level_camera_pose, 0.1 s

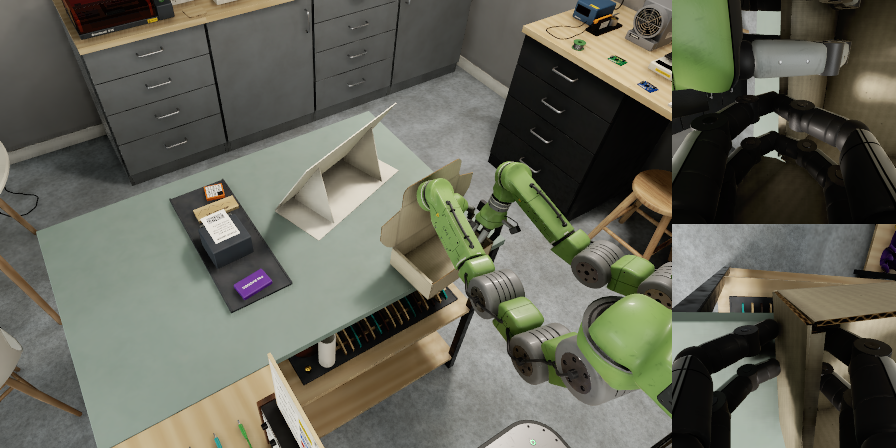R 438 1192 982, -20 97 -15, -76 -25 -59, 7, tips 18 -11 143, 18 12 144, -18 12 144, -18 -10 142. L 386 1133 1035, 48 78 39, -61 62 -48, 0, tips 19 -3 142, 18 -10 148, -18 -9 147, -18 -1 142. Base. Camera 2075, 1 75 67, 100 -1 0
R610798496480597485424475441007t500500500i500500500m500500500r500500500 L597783509548578539439562452000t500500500i500500500m500500500r500500500 B500500500

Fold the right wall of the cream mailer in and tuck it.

R609799496480597484424475441000t500502500i500496499m500497499r500502500 L596786509548579538438561451000t499494498i500526487m500521490r500490496
